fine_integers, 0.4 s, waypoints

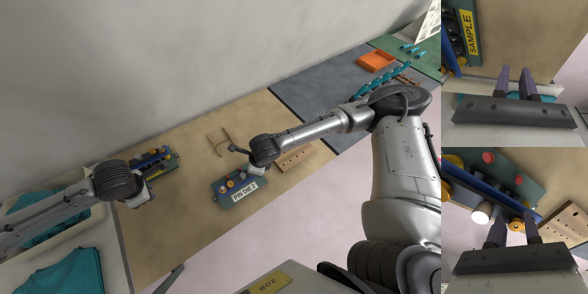R 344 -225 142, 0 0 -100, 76 -65 0, 34. L 400 161 196, 0 0 -100, -99 -11 0, 21. Base. Head -24 62. Camera 218 -26 707, 42 -19 -89, -41 -91 0
34422,-22529,14202,28508,13147,-36,3362,40039,16078,19574,23420,-20928,-27,2148,0,0,0,-4213,10902

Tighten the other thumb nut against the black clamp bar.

34468,-22546,15916,28512,13170,-51,3362,40058,16068,19580,23420,-20928,-24,2148,-2,-5,0,-4211,10902
